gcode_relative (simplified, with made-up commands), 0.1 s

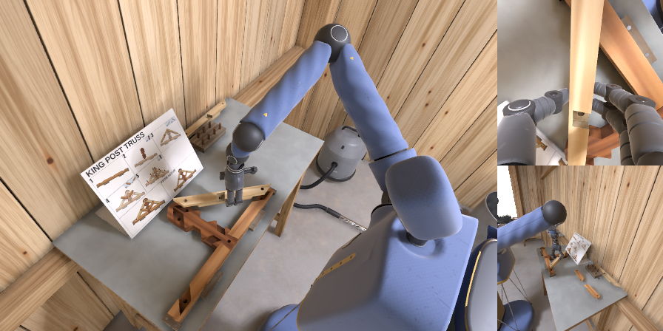R 605 -27 81, 10 -6 -99, -80 59 -11, 29, tips 0 -25 176, 15 26 178, -15 27 178. Base. Camera 192 523 1024, 36 -56 -74, -78 -62 10

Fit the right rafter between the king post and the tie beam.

G91 G1 X-0.1 Y-0.4 Z-7.1 A0.0 B0.7 C0.0 S14.8
